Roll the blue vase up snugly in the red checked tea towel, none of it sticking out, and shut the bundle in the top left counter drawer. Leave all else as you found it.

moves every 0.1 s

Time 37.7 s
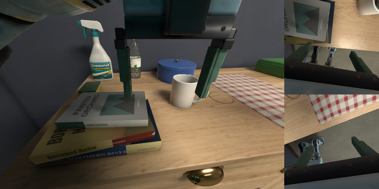C531 R612513284500600500600500500110e629494218 L511524289500600500600500499110e443504283 E500531

hold
R500498500 L500498500
R500492499e499491497 L500492499e500492497
R500485498e499482495 L500484498e500483495
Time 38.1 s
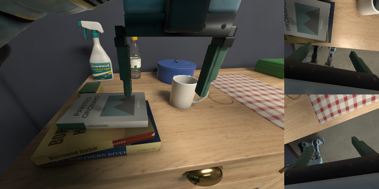C531 R612513284500600500600500500110e628495218 L511523290500600500600500499110e443505283 E500531

R500478498501500500500e498476495 L500478498501500500500e500478494
R500475499e496474497 L500476499e501477494
R500475500e496474498 L500475500e502477494
R500478500e497475498 L500478501e501479495
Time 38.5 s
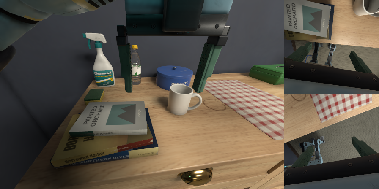C531 R612513288500600500600500500110e627494220 L511523293500600501600500499110e444506284 E500531

R500479500e497476498 L500479500e501479495
R500481500e498478498 L500481500e500480495
R500481501e498478499 L500481500e500481496
R500481501e498478499 L500481501e500481496
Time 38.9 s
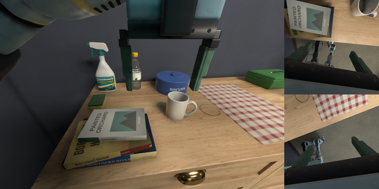C531 R612514291500600500600500500110e626494223 L511524296500600501600500499110e444506285 E500531

R500480501e498478499 L500480501e501480495
R500481500e498479499 L500481501e500480496
R499480500e498479499 L500481500e500480496
R500480501e498479500 L500480501e501480496
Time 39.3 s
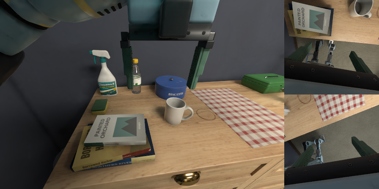C531 R612514294500600500600500500110e625493225 L511524299500600501600500499110e445507285 E500531

R500482501e498480500 L500482501e501481497
R500487501e500482500 L500487501e499484498
R500493501499500500500e501488501 L500493501499500500500e498490500
L500498501
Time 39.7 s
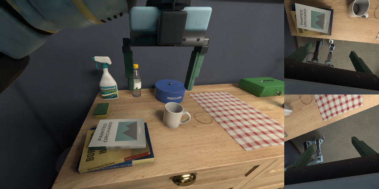C531 R612517296500600499600500500110e625493227 L511527301500600500600500499110e444507287 E500531

R500501501
hold
hold
hold
hold
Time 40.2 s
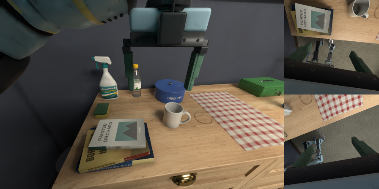C531 R612517296500600499600500500110e625493227 L511527301500600500600500499110e445507287 E500531

R502499499
R504500498501501500500
R507501496502503500500
R510501495502503499500
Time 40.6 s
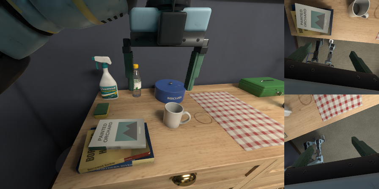C531 R613517295500600501600500498110e626494226 L511527301500600500600500499110e445507287 E500531

R512502494502504499500e504503489
R514503492503505500500e505504486
R516504491503505500500e508507485
R518505490503505500500e509509485
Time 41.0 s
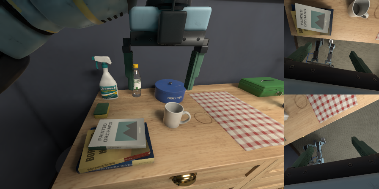C531 R619518292501600505600500491110e629496220 L511526301500600500600500499110e445507287 E500531

R519507490504506500500e510511483
R520509489504506500500e511514482
R520510489504506501500e511516482
R519513490505506501500e512518483
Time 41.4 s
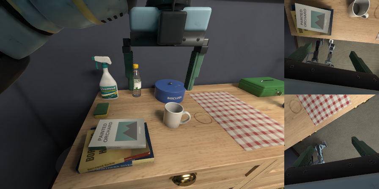C531 R628522287501599511598501482110e633502213 L511526301500600500600500499110e445507287 E500531

R518515491505506501500e512520483
R517517492505506501500e512521485
R514518494505505501500e511523487
R511520497505504502500e511525490
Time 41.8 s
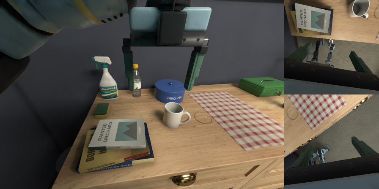C531 R635529284500598519597505474110e639512206 L511526301500600500600500499110e444507287 E500531

R508521500505503502500e511527492
R505521503505503502500
R502521505505502502500
R498520508506500501500e509528501
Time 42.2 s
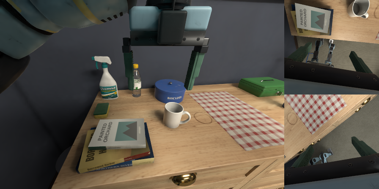C531 R637538285498596527595510471110e643523203 L511526301500600500600500499110e445507286 E500531

R493519512506499501500e509529507
R489518515506498502500e507526510
R486516517506497501500e506525512
R482513518506496501500e505523515
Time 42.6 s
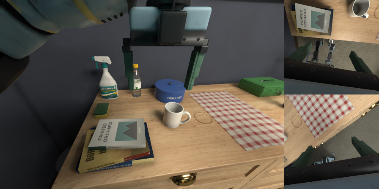C531 R632546291495593536596514475110e647535207 L511526301500600500600500499110e445507286 E500531

R479510520506495500500e504520518
R476508521506494499500e503517520
R474504521506494499500e501513521
R473501520506494499500
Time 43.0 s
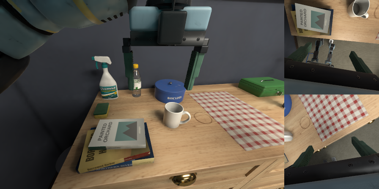C531 R622549300493590544598515485110e648543215 L511526301500600500600500499110e445507286 E500531

R472499518506493498500
R472496517507493497500e499504520 Le501500500
R472494516507494497500e497501518
R470492515507494497500e496499519
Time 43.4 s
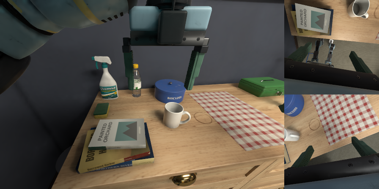C531 R610548308492585551599512496110e647545225 L511526301499600500600501499110e445507287 E500531

R472493513506494496500e497497518 Le500500500
R476493510506494496500e497496515
R477492508506495497500e496497514
R479493507505495497500e497496511
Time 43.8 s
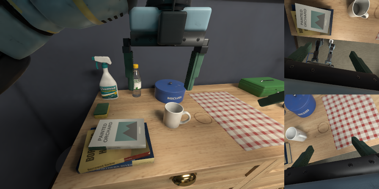C531 R599545313492581558600507505110e646544233 L511526301500600500600500499110e445507287 E500531

R482493506504496497500e497494510
R485494504504497497500e497495509
R487495503503497498500e498497507
R490496502503498498500e498496505
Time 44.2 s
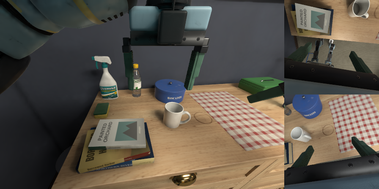C531 R592542314492578562599502511110e645541237 L511526301500600500600500499110e445507286 E500531

R493497502502498499500
R496498501501499499500
hold
R499500500
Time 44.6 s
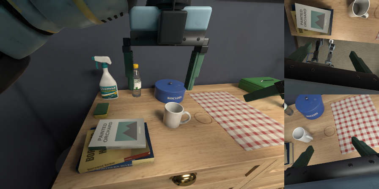C531 R590541315492577564599500512110e644541238 L511526301500600500600500499110e445507286 E500531

hold
R500500500
hold
B500499500
B500497500
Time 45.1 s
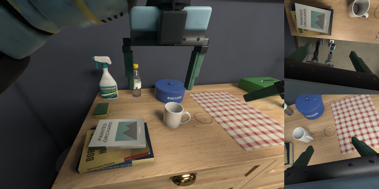C531 R590541315492577564599500512110e644541238 L511526301500600500600500499110e445507287 E500531

B500495501
B501493501
B501490501
B501487501
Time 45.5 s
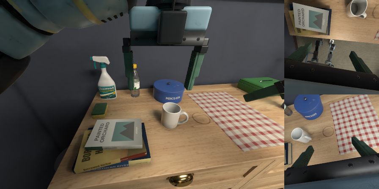C531 R590541315493577564599500512110e644541238 L511526301500600500600500499110e444507286 E500531

B501485501
B501483502
B502481502
B502479502
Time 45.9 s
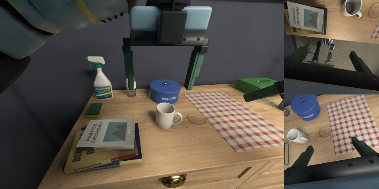C531 R590541315493577564599500512110e643541238 L511526301500600500600500499110e444507286 E500531

B502477502
B502474503
B502472503
B502471503
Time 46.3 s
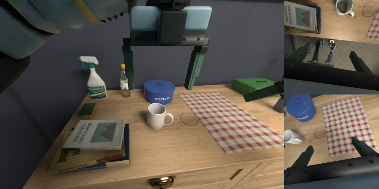C531 R590541315492577564599500512110e642541238 L511526301500600500600500499110e443507287 E500531

B502470503
B502468503
B503466503
B503465503
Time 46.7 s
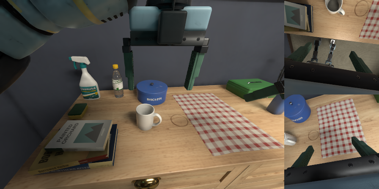C531 R590541315493577564599500512110e642541238 L511526301500600500600500499110e443507287 E500531

B503464503
B503463504
B503462504
B503462504
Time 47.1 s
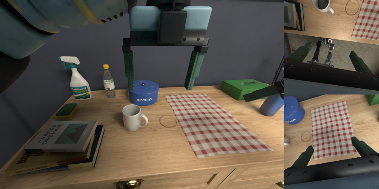C531 R590541315492577564599500512110e642541238 L511526301500600500600500499110e443507286 E500531

B503461504
B503460504
B503460504
B503460504
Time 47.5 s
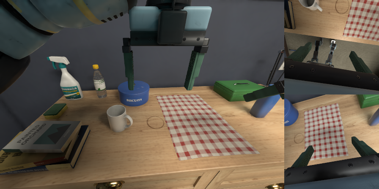C531 R590541315492577564599500512110e642541238 L511526301500600500600500499110e442507286 E500531

B503460504
B503460504
B503461503
B503461503
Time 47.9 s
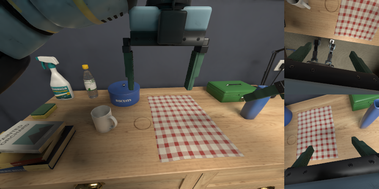C531 R590541315492577564599500512110e642541238 L511526301500600500600500499110e442507286 E500531

B503462504
B503462504
B503463504
B503464504
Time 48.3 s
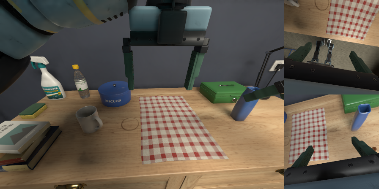C531 R590541315492577564599500512110e642541238 L511526301500600500600500499110e443507286 E500531

B503466503
B502467503
B502468503
B502470503
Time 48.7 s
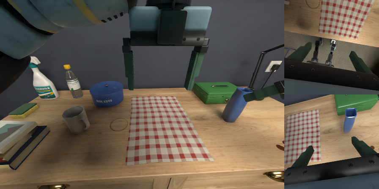C531 R590541315492577564599500512110e642541238 L511526301500600500600500499110e443507287 E500531

B503472503
B502473503
B502475502
B502477502
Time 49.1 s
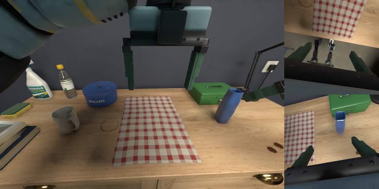C531 R590541315492577564599500512110e643541238 L511526301500600500600500499110e443507286 E500531

B502480502
B501482502
B501484502
B501486501
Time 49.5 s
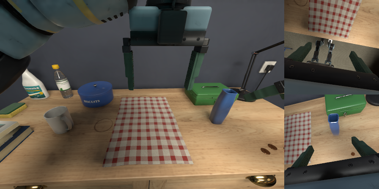C531 R590541315492577564599500512110e643541238 L511526301500600500600500499110e444507287 E500531

B501488501
B501490501
B501493501
B500496500
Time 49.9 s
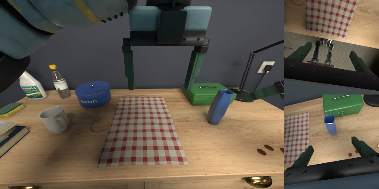C531 R590541315492577564599500512110e644541238 L511526301499600500600501499110e444507286 E500531

hold
hold
hold
hold
hold
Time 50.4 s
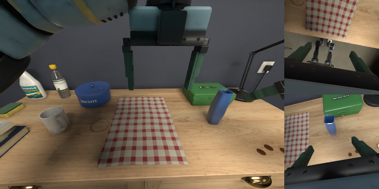C531 R590541315492577564599500512110e644541238 L511526301500600500600500499110e445507286 E500531

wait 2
E501505
E505526
E511554
E515576
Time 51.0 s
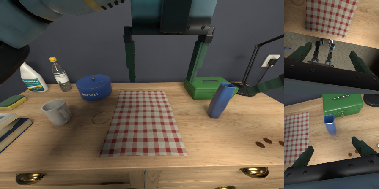C536 R591539314494577564599500510110e644539236 L513525302500600500600500497110e446505288 E501536

E515578
E511558
hold
hold
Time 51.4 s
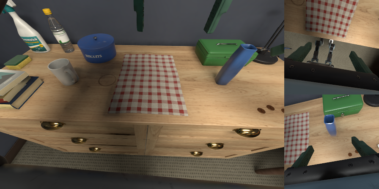C552 R596534312497577564600500505110e644534231 L516520304500600500600500492110e449500293 E504552

hold
hold
hold
hold
R500504502501501500490 L491505501501500500500e487499501
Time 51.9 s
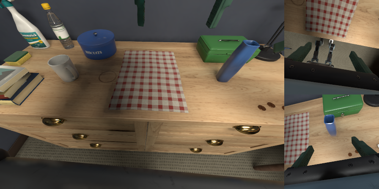C553 R596534312497577564600500504108e644534231 L516520304500600500600500492110e449500294 E504553

R499509504503502500500 L480511502502500500500e473497501
R498514507504502500500 L469517503503500499500e461503504
R498517509505503500500 L461521503504500499500e452504502
R498522510507504499500 L455525504504500500500e446504498
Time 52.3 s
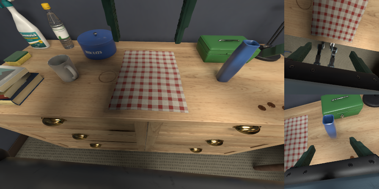C553 R595541315500572569600500500100e645536229 L502528305500600506600500492110e433501295 E504553

R498525511508505499500 L452527504504499500500e446510497
R498527513508505500500 L451527504505499500500e446517496
R498529514508505500500 L450527504505500500500e448520493
R499527512508505500500 L451527504504500500500e449521489
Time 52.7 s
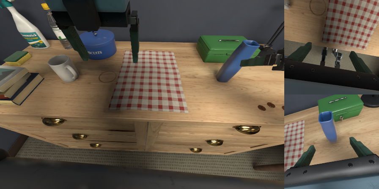C553 R594553320506563577600499493100e645539227 L480540307501599513600500492110e409507293 E504553

R499523510508505500500 L452527504504500500500
R499519509506504499500 L456524504504500500500
R498516507505503499500 L461521503504499500500
R499512505504502500500 L471516502503499500500
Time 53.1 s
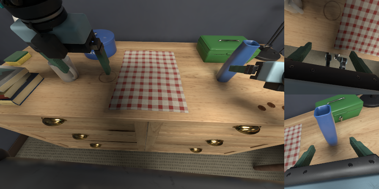C553 R594561324511556582599500487100e645542228 L462550309501598520600500493110e390517286 E504553

R500508504 L481511502502500500500
R500504502501501500500 L491505501
hold
hold
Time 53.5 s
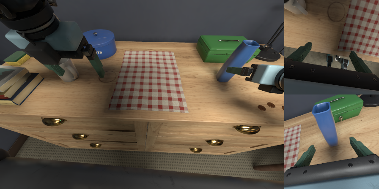C553 R594563325512554583599500486100e645543229 L458552309502598521600500493110e385520283 E504553

hold
R502506508500497500500
R503512517500495500500
R503513521
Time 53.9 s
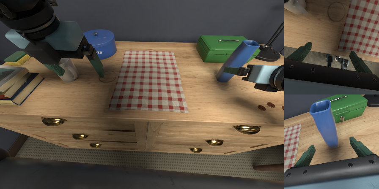C553 R594566329508555583600500490100e645544229 L458552309501598521600500493110e385520283 E504553

R502511523500498500500
R502508523
R502506523
R502504521
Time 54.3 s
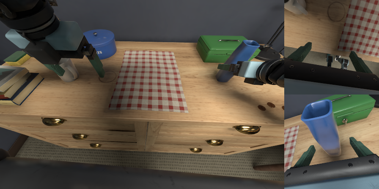C553 R595569340507555583600500491100e643546236 L458552309501598521600500493110e385520283 E504553

R501503517
R500502509
R500501503
hold
hold
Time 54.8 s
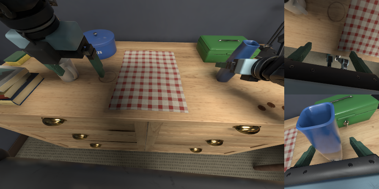C553 R595570343507555584600500491100e642547239 L458552309501598521600500493110e385520283 E504553

R500500500500500500460
R500500500500500500460
R500500500500500500460
R500500500500500500460
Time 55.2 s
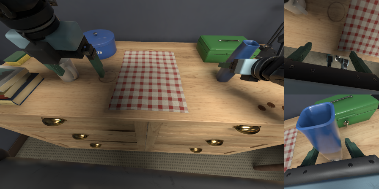C553 R595570343507555584600500491067e642547239 L458552309501598521600500493110e385520283 E504553

R500500500500500500460
R500500500500500500460
R500498500500500500490
R500488500500500500490
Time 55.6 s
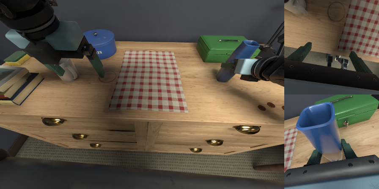C553 R595570343507555583600500491052e642547239 L458552309501598521600500493110e385520283 E504553

R499478500500500500490e500490502
R495474500498502501500
R489475500495506502500
R479484500489512503500
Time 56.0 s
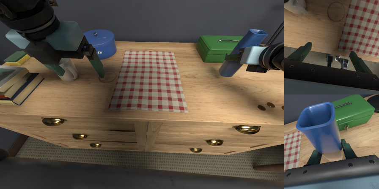C553 R593560343510558581599501487052e641544244 L458552309501598521600500493110e385520283 E504553

R471492500483517505500
R466497500480519505500
R464497499480520506500e458484555
R462498498482520508500e457483547
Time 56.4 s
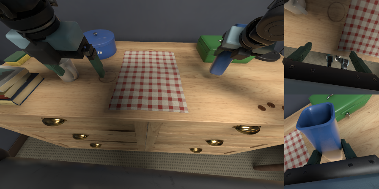C553 R580558343523579557592502460052e626538267 L458552309501598521600500493110e385520283 E504553

R462499498483519509500e460478537
R462500499483519511500e463472528 Le500499499
R461499499484519513500e464468521
R460500499485519513500e466470516
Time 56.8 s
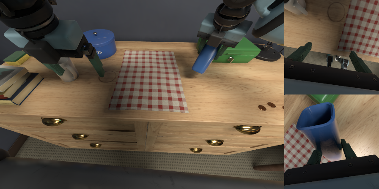C553 R563558342522594528576502435052e609526280 L459551309501598521600500493110e385519283 E504553

R460502499485519513500e467479514
R459501500488520516500e472492513
R459503501490520517500e476502512
R459505502490519518500e479507511
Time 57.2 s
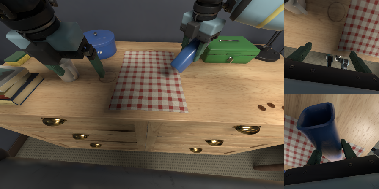C553 R545559342504600505552502415052e596522287 L458552309501598521600500493110e385519283 E504553

R459505502490519518500
R458505502492519519500
R458506503495519519500
R459507504496519520500
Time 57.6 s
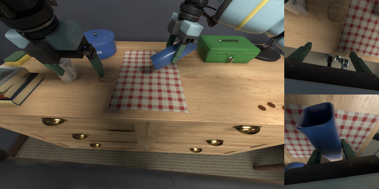C553 R527562343476597495525501403052e590528290 L459552309501598521600500493110e385519283 E504553

R459508505497519520500
R462509505498519520500
R468511504499517518500
R479519503499510511500 L500500500
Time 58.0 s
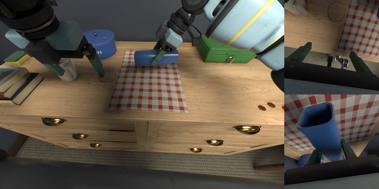C553 R510566345449586502496500400052e592538291 L458552309501598521600500493110e385519283 E504553

R489527502500504504500
R495527501
R499522500
R501512500
